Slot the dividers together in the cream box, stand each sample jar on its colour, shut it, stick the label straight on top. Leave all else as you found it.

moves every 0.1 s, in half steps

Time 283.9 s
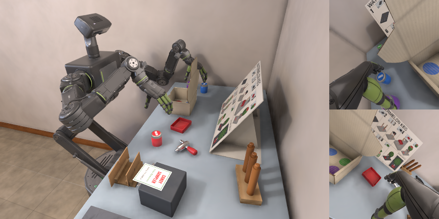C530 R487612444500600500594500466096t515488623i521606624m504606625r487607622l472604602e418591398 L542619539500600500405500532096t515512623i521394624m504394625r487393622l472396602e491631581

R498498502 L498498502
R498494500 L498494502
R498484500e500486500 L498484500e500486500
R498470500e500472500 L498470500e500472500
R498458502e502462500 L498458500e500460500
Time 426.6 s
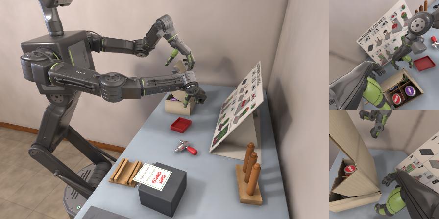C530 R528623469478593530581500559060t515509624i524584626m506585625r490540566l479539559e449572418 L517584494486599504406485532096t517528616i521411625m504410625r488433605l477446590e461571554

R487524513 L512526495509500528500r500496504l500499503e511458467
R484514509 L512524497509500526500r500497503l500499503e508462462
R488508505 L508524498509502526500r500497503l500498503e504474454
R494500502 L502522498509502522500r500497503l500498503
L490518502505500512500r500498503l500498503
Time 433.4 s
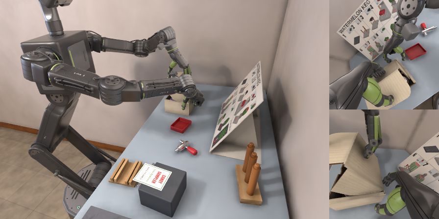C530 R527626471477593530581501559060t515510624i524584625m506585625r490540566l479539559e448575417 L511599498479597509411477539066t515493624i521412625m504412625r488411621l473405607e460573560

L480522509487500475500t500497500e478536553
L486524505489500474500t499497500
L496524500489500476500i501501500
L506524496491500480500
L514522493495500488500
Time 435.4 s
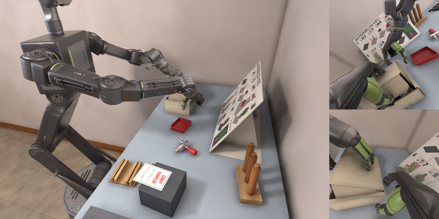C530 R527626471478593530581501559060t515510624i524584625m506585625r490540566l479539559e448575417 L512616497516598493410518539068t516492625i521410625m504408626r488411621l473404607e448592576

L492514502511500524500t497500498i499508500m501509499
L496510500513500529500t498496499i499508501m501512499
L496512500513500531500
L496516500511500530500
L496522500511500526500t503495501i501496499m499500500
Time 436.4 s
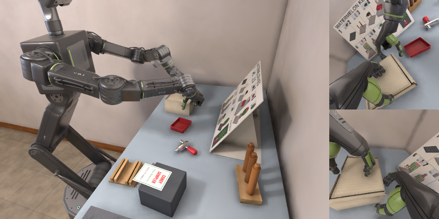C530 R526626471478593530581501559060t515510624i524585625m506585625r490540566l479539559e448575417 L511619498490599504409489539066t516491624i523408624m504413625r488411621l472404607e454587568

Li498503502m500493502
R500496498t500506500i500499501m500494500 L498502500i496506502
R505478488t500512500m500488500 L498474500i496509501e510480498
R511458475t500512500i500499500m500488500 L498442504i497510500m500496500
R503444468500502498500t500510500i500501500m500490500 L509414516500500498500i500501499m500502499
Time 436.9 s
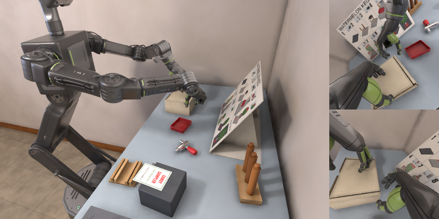C530 R529621468478593530581500558043t515521625i524584625m506573625r490540566l479539559e449573417 L511611498489599504409488539064t516492624i518419626m504407626r488411621l472404607e455583568

R488442464498506496500t500506499i500494500m500497499r500500499e488470449 L515408529i502496499m500504499
R474454447496514492500t500501500i500495500m500497500r500500501e470470411 L522410537500500496500i503494499m500504499
R463470432493522486500t500501500i500488500r500500501e457480394 L524418539500498496500i502496500
R454482418493526484500i500494500m500500501e441484389 L528416543498498494500
R450484414493528482500t501515497i499493499m500493498r500500498l500501499 L530412545498498494500
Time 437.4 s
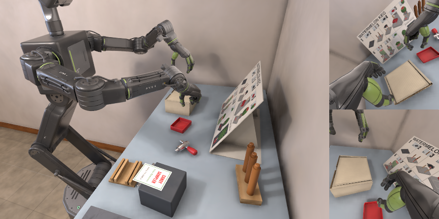C530 R521612450493596528590494543031t515525624i524573626m506569625r490540566l479539559e439566392 L519588509493600503408493538065t515492624i521412626m504412625r488411621l472404607e458571571

R446490410491530482500t500501500i500495500m500499500r500500499l500500501 L532408549498498494500
R444494412491530482500t500506498i500494499m500496498r500500499l501500500 L532406551498498494500
R444496414491528482500t499493501i500498500m500503501r500500501l500500501 L530408551500498494500
R444498416491528480500 L530408549500498494500
R442502415491530480500 L532408549498498494500
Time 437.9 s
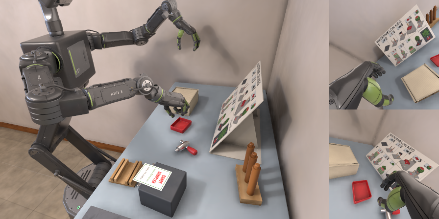C530 R508611428515597519596481521026t515527624i523568625m506567625r490540566l478539560e416563370 L527565521497600501407497537065t515492624i521412626m504412625r488411621l472404607e459557572

R442504417491530482500 L530408549498500494500
R442506415491530482500 L530408551500498494500
R442506417491530480500 L530408551500498494500
R440508415491530480500 L522432537498498494500
R440510417491530482500 L509470518
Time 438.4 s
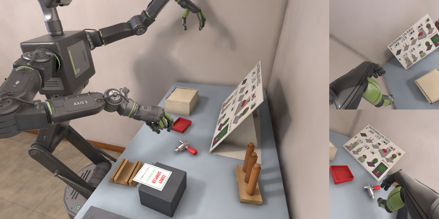C530 R491613402537593502593463493028t514525624i523568625m506568625r490540566l478539560e391564360 L536542533502600499407503536065t515492624i521412626m504412625r488411621l472404607e459541567

R440510417491530482500
R440510417491530480500 L498500502
R440506417491530480500
R438506419491530480500
R438504419491530480500
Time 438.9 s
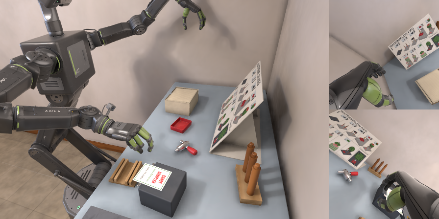C530 R475616378551584482580446473028t514525624i523568625m506568625r490540566l478539560e372559357 L536542533503600499407503535065t515492624i521412626m504412625r488411621l472404607e459540567

R438504421491530480500
R455500442493522486500
R479498477498510494500
R496498496
hold
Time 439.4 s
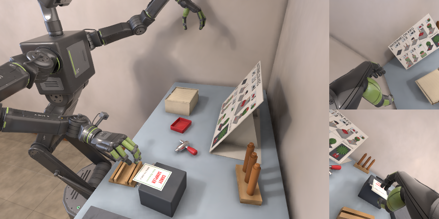C530 R468616368555579473571439465028t514525624i523568625m506568625r490540566l478539560e366555358 L536542533503600499407503535065t515492624i521412626m504412625r488411621l472404607e459540567

hold
hold
hold
L498498504
hold
hold
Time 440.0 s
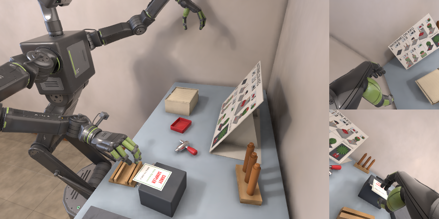C530 R468616368555579473571439465028t514525624i523568625m506568625r490540566l478539560e366555358 L536542533503600499407503535065t515492624i521412626m504412625r488411621l472404607e459540567

R500500500500500498500
R506512490496500492500
R513524479493498486500
R517524477493498484500
R519516481493498488500
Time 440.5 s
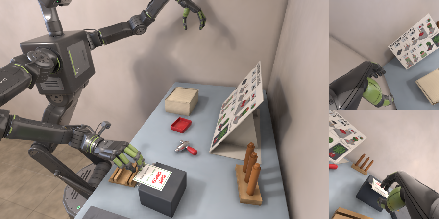C530 R471620364561573471566432468028t514525624i523568625m506568625r490540566l478539560e369559357 L536542533503600499407503535065t515492624i521412626m504412625r488411621l472404607e459540567

R521508485
R522500489500500498500
R512494495500500498500
L496498504
R498496502
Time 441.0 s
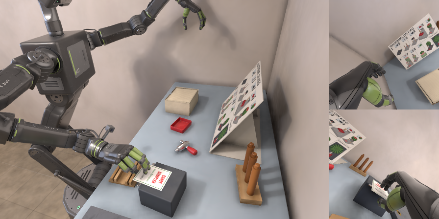C530 R476621361564571470564430470028t514525624i523568625m506568625r490540566l478539560e372561357 L536542533503600499407503535065t515492624i521412626m504412625r488411621l472404607e459540567

R498498502
Rt501505500i500496500m500495500
hold
Rt500504500i500496500m500495500
Rt500503500i500496500m500495500
Rt500503500i500496500m500495500
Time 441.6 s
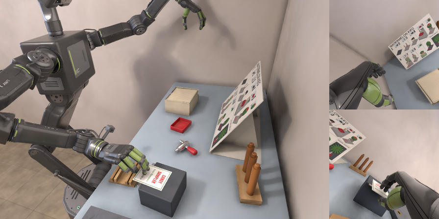C530 R476621361563571470564430470017t515531624i523564625m506562625r490540566l478539560e372561357 L536542533503600499407503535065t515492624i521412626m504412625r488411621l472404607e459540567

Rt500503500i500496500m500495500
Rt500503500i500496500m500495500
Rt500503500i500496500m500495500
Rt500503500i500495500m500494500
Rt500504500i500495500m500499499
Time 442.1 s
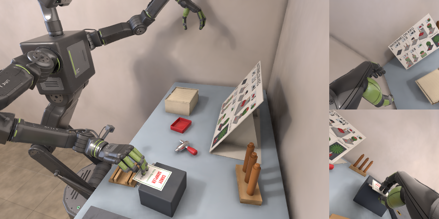C530 R475621361564571470564430470008t515534624i523557625m507556627r490540566l478539560e372561357 L536542533503600499407503535065t515492624i521412626m504412625r488411621l472404607e459540567

Rt500505500i500495500
Rt499500500i500495500
Rt500505498i500498499m500495499r500500499l501500499
Rt501511496i499496497m499492498r500500497l501500497
Rt501510497i499498498m499494498
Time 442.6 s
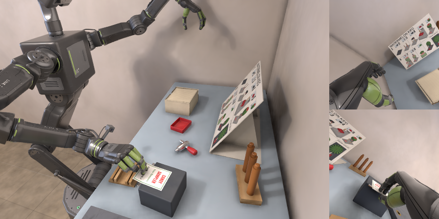C530 R476620361564571469564429470003t515536624i524553625m507554626r490540565l479539559e372561357 L536542533503600499407503535065t515492624i521412626m504412625r488411621l472404607e459540567

Rt501506498r500500497l500500497
Ri499497499r500500497
Rt501506499l500501498
Rt501507498i499496499m500494497r500501498l500501498
R500500500t501509497m500493497r500501498
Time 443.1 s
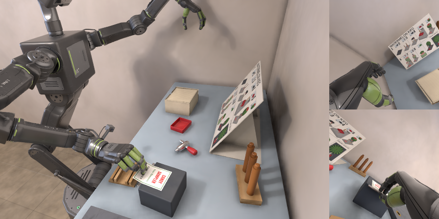C530 R476620361564571469564429470000t515539623i523554625m506554626r490540561l479540555e372561357 L536542533503600499407503535065t515492624i521412626m504412625r488411621l472404607e459540567

R504486500t501509497i499495498m500492497r500501498l500501498
R508468498t501509497i499494498r500501498
R510456496t501509497m499493497r500501498l500501498
R508452498t501509497i499494498m499493497r500501498l500501498
R508452498
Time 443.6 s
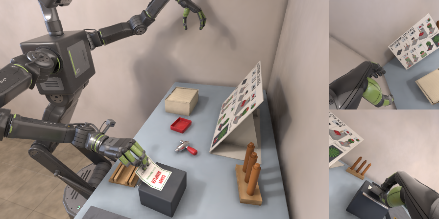C530 R478613360563571470564430469000t515540623i523552625m506551625r490542557l478541552e370558357 L536542533503600499407503535065t515492624i521412626m504412625r488411621l472404607e459540567

R508452498t501510497r499501498
R508452498
R508454504
R517454527
R527454555500498500500
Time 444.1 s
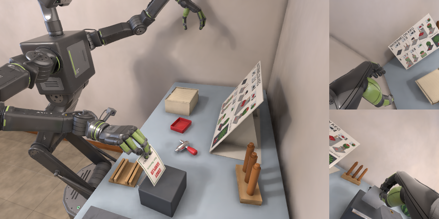C530 R480602360563571470564430469000t515540623i523552625m506551625r490543556l478542551e368556357 L536542533503600499407503535065t515492624i521412626m504412625r488411621l472404607e459540567

R538460578
R542468590500496500500e568528501
R544474596
R546472594500498500500
R544478596500496500500
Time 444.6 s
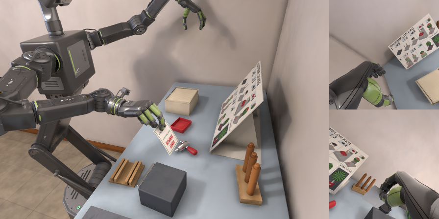C530 R493593384564572472565430471000t515540623i523552625m506551625r490543556l478542551e386564359 L536542533503600499407503535065t515492624i521412626m504412625r488411621l472404607e459540567

R544480596
R547480598500498500500e602524535
R544484596500498500500e600514541
R542486596
R541490598500498500500
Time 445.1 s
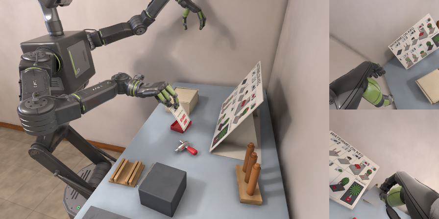C530 R506589410564572473566430472000t515540623i523552625m506551625r490543556l478542551e412570369 L536542533503600499407503535065t515492624i521412626m504412625r488411621l472404607e459540567

R541492600
R537496598500498500500e581514570
R533498601e578512579
R531502601e570512581
R525506603e564514587
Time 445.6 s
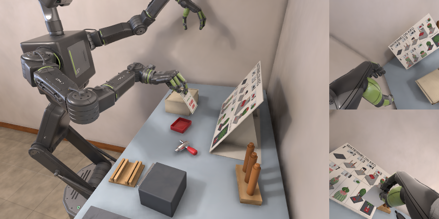C530 R517589437564572474567431473000t515540623i523552625m506551625r490543556l478542551e434574388 L536542533503600499407503535065t515492624i521412626m504412625r488411621l472404607e459540568

R521506603e556512590
R515510603e548514592
R509512604e540514594
R503516604500500498500e534512597
R499516604
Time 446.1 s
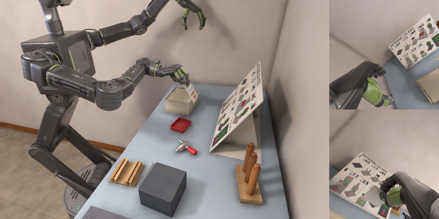C530 R522593466565572474566430473000t515540623i523552625m506551625r490543556l478542551e446577413 L536542534503600499407503535065t515492624i521412626m504412625r488411621l472404607e459540568

R493518602
R489518603500502500500
R485520601e505510602
R480520593e500504596
R485510557500500498500
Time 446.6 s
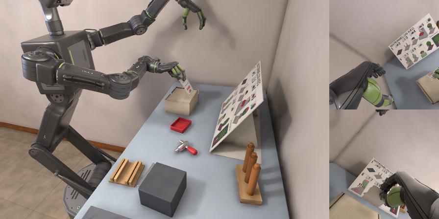C530 R519598494564571473566430472000t515540623i523552625m506551625r490543556l478542551e449581440 L536542534503600499407503535065t515492624i521412626m504412625r488411621l472404607e459540568

R493502516
R498498496500500500500
hold
R500500496
R502512496502496500500
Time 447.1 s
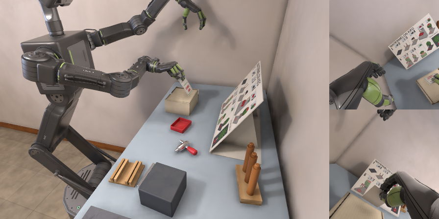C530 R519599496565571472565430472000t515540623i523552625m506551625r490543556l478542551e449581443 L536542533503600499407503535065t515492624i521412626m504412625r488411621l472404607e459540567

R504524494502492500500
R498528494504494506500
R488526499507498512500
R482522505507500516500
R478520507509500520500
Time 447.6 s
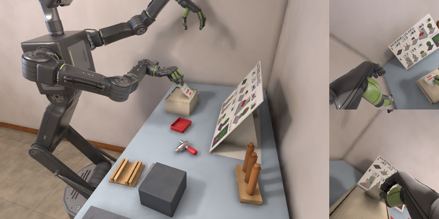C530 R518606496561576477570435472000t515540623i523552625m506551625r490543556l478542551e447585441 L536542534503600499407503535065t515492624i521412626m504412625r488411621l472404607e459540567

R480518507509500524500e502492502
R486516503511500526500e508478498
R494514500511500526500e510474496
R498516498511500528500e510474498
R498514496511500528500e508476496
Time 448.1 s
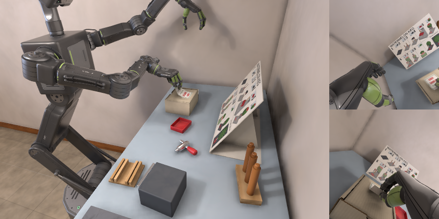C530 R514613498540591486584458467000t515540623i523552625m506551625r490543556l478542551e449580440 L536542534503600499407503535065t515492624i521412626m504412625r488411621l472404607e459540567

R498514496511500524500e508476496
R498516498509500520500e504486496
R498516498507500516500e502492500
R498508498
Rt500510497
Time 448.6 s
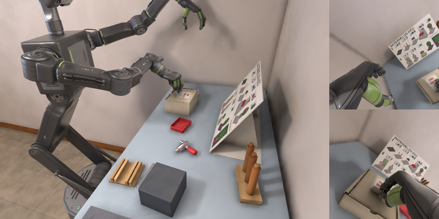C530 R514617498525597493590474464000t515540623i524552625m506551625r490543556l478542551e450577439 L536542534503600499407503535065t515492624i521412626m504412625r488411621l472404607e459540568

hold
hold
Rt500505498i499497499m500497498
R498500498500500502500t500500499i500499500m500499500
Rt500498500i500502500m500502500
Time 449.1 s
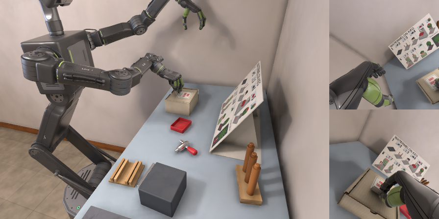C530 R514617498524597493590475464000t515540623i524552625m507552626r490543556l478542551e450577439 L536542534503600499407503535065t515492624i521412626m504412625r488411621l472404607e459540568

Rt500496500i500504500m500504500
Rt500489500i501512500m500514500r500499502l500499501
Rt500473500i500523500m500520499r501497503l500500503
Rt500461499i500527501m500529500r500498506l500499503
Rt500463497i500521500r500499504l501498506
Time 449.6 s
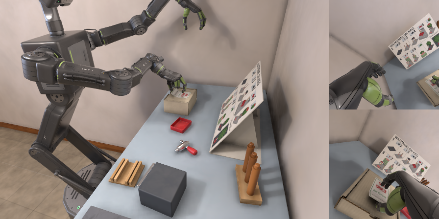C530 R514618498524597493590475464057t515508624i524579626m507579626r490540561l478541554e450577439 L536542534503600499407503535065t515492624i521412626m504412625r488411621l472404607e459540568

Rt500473496i500511500r500500503
Rt499485497r500500502l500500503
Rt497494498r500500502l500500502
Rt498500500r500500502
R496498498502500502500t499500500r500500502
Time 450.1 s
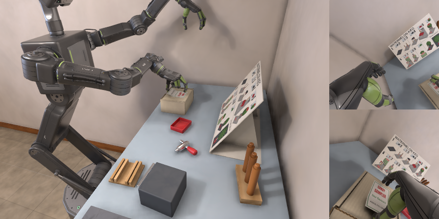C530 R514617498524597493590475464081t514490621i524586626m507586625r490540564l478539559e450577439 L536542534503600499407503535065t515492624i521412626m504412625r488411621l472404607e459540568

R498502496502500510500t501504501r500500502e502492502
R500506496503500514500t505509501e504484504
R502506498505500516500l501500500
R502506498505500516500e502490506
R502508498505500516500t501503500
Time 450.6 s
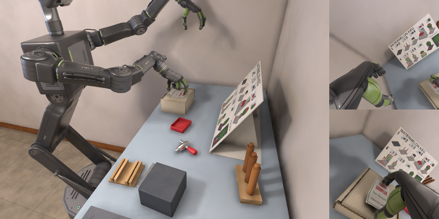C530 R514619498511599497592489463073t517498622i524586626m507586625r490540566l479539559e451574440 L536542534503600499407503535065t515492624i521412626m504412625r488411621l472404607e459540567

R502508496505500514500t500503500
R502510496505500514500e502492508
R500510496503500512500t499504502m500499500e502490508
Rt498511503i500496500m500496500r500500499l500500499
Rt499518502i499493500m500493500r500500497l500500497
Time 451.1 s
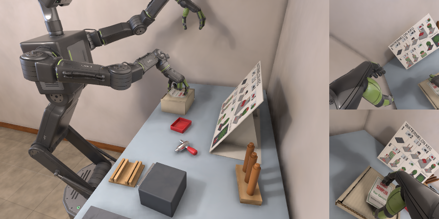C530 R514619498503600499593497463073t516499623i524586625m507586625r490540566l479539559e451572441 L536542534503600499407503535065t515492624i521412626m504412625r488411621l472404607e459540567

Rt499523501i499491500m500491500
Rt500522500m500493499r500500497l501500497
R504512492500502502500t501517500i500492500m500495500r500500497
Rt501509500l501501498
Rt501505500r500500497l500500498
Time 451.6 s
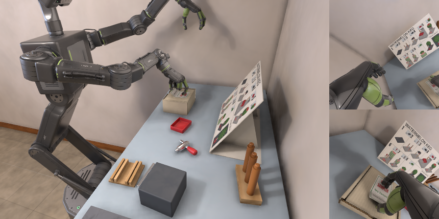C530 R514619498502600500593498463050t514514624i524581626m506575625r490540561l479540555e451572441 L536542534503600499407503535065t515492624i521412626m504412625r488411621l472404607e459540567

Rt501503500i500495500m500501500r500501497l500500498
Rt501501500i500496500r500501499l500501499
R496512496t501500500i500497500m500502500r500502500l500501500
Rt501499500i500498500r500501502l500500502
Rr500500503
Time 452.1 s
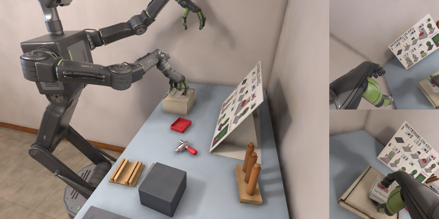C530 R515619498503600500593497463051t515512624i524580625m507577625r490541560l479540554e451572441 L536542534503600499407503535065t515492624i521412626m504412625r488411621l472404607e459540567

Rt500499500m500501500l500499503
Rr500500502
Rt500499500i500499500r500500502
Rl501500501
R494506496m500501501
R494496496t500499500i500501500m500503501r500500502l500500502
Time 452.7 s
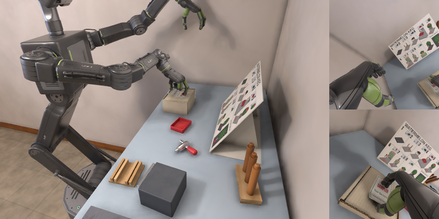C530 R515620498503600500593497463052t515512624i524580625m507578625r491541563l479540557e451572441 L536542534503600499407503535065t515492624i521412626m504412625r488411621l472404607e459540567

R490488498t500498500i500503500m500506500
R484480501t500497500i500504500m500506500r499500502e504482500
R478474503t500496500l500500501e506476502
R476474505e504478500
R482482505t500499500e502486502
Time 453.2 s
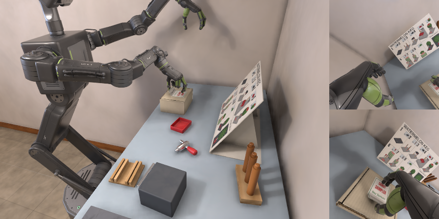C530 R511615499502600500593498463060t515509624i524584625m507584625r490541566l478540559e452568440 L536542534503600499407503535065t515492624i521412626m504412625r488411621l472404607e459540568

R492492500
hold
hold
hold
hold
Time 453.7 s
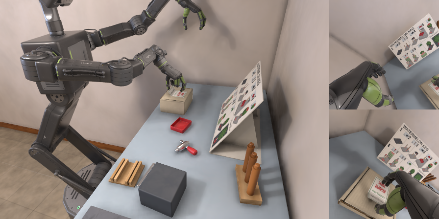C530 R510615499501600500593499463060t515509624i524584625m507584625r490541566l478540560e452567440 L536542534503600499407503535065t515492624i521412626m504412625r488411621l472404607e459540567

hold
R496498496
hold
hold
hold
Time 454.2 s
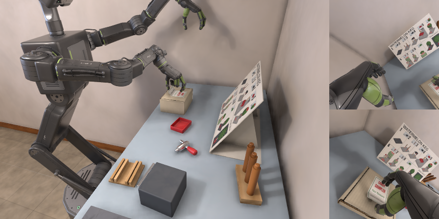C530 R510615499501600500593499463060t515509624i524584625m507584625r490541566l478540560e452567439 L536542534503600499407503535065t515492624i521412626m504412625r488411621l472404607e459540568

R500502498502500510500
R502506498507500520500
R502508498509500524500e501494512
R502510498509500524500e500482510
R504508498509500524500
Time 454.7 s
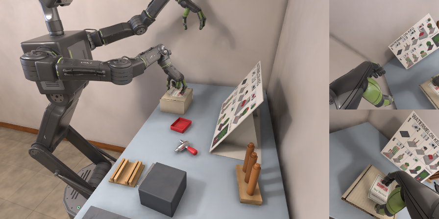C530 R510617499485599505592516463060t515509624i524584625m507584625r490541566l478540560e452565441 L536542534503600499407503535065t515492624i521412626m504412625r488411621l472404607e459540568

R504506496509500522500
R498508498507500514500
R496506498502500506500
hold
Ri500502501
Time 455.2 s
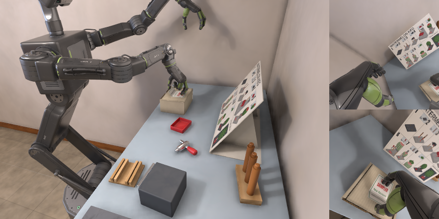C530 R511617499476596510589526464060t515509624i524583625m507584625r490541566l478540560e452565443 L536542534503600499407503535065t515492624i521412626m504412625r488411621l472404607e459540568

Rt499491500
Rt498489501
R494508498t498489500
Rt498488498
Rt498490498
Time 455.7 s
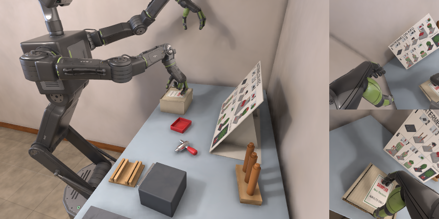C530 R511617499476597510590526464073t513495624i523583626m507584625r490541566l478540560e452565443 L536542534503600499407503535065t515492624i521412626m504412625r488411621l472404607e459540567

hold
hold
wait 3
R494496498
R490484500e502486504
R472482507498500498500e504476496
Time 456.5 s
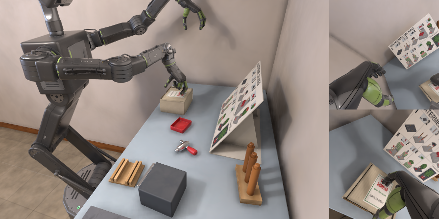C530 R510616500475596510589527464081t511488623i524585626m507584625r490541566l478540560e452564443 L536542534503600499407503535065t515492624i521412626m504412625r488411621l472404607e459540567

R453488514496500492500e501484486
R441494519496500490500
R441498519498500490500
R455506514498500492500
R468514509498500494500
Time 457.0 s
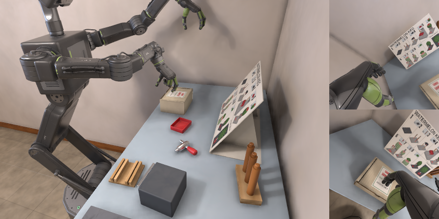C530 R498615504483598506591518463082t511488623i524585626m507584625r490541566l478540560e453562440 L536542534503600499407503535065t515492624i521412626m504412625r488411621l472404607e459540567

R482518505
R492520500
hold
R496506498
hold
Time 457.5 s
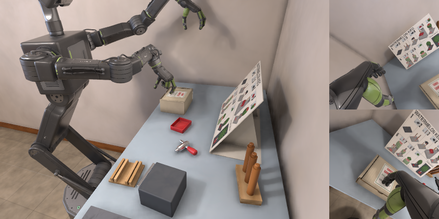C530 R496618505485599506591516463081t511488623i524584626m507584625r490541566l478540560e452564440 L536542534503600499407503535065t515492624i521412626m504412625r488411621l472404607e459540567

hold
R498472498
R498440494500498502500
R495426476504494498500e502462466
R488434457508490496500e501466438
